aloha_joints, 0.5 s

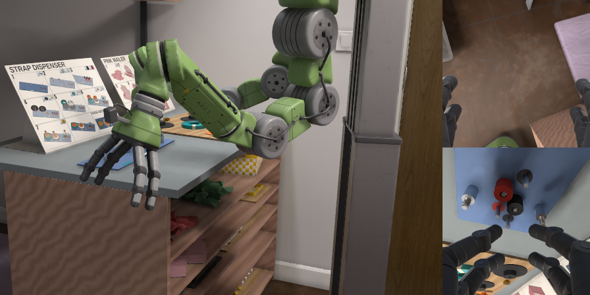R joints 5 18 33 67 95 142 100, 588 -357 77, 6 -47 -88, 99 13 0, 28, tips 19 -23 146, 18 22 147, -18 22 147, -18 -22 147. L joints 45 -13 70 73 131 134 -128, 425 541 133, 30 30 -91, 82 -57 8, 126, tips 18 74 147, 18 -74 147, -18 -74 147, -18 74 147. Torso joints 669. Base. Camera 144 1447 449, 9 -97 -24, -99 -10 3
[0.788, -0.222, 1.224, 1.275, 2.283, 2.333, -2.243, 1.00, 0.018, 0.074, 0.147, 0.018, -0.074, 0.147, -0.018, -0.074, 0.147, -0.018, 0.074, 0.147, 0.086, 0.323, 0.584, 1.177, 1.662, 2.479, 1.743, 0.23, 0.019, -0.023, 0.146, 0.018, 0.022, 0.147, -0.018, 0.022, 0.147, -0.018, -0.022, 0.147, 0.669, 0.000, 0.000, 0.000]

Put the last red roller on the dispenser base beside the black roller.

[0.788, -0.222, 1.224, 1.275, 2.283, 2.333, -2.243, 1.00, 0.018, 0.074, 0.147, 0.018, -0.074, 0.147, -0.018, -0.074, 0.147, -0.018, 0.074, 0.147, 0.086, 0.328, 0.614, 1.160, 1.630, 2.516, 1.704, 0.23, 0.019, -0.023, 0.146, 0.018, 0.022, 0.146, -0.018, 0.022, 0.146, -0.018, -0.022, 0.147, 0.669, 0.000, 0.000, 0.000]
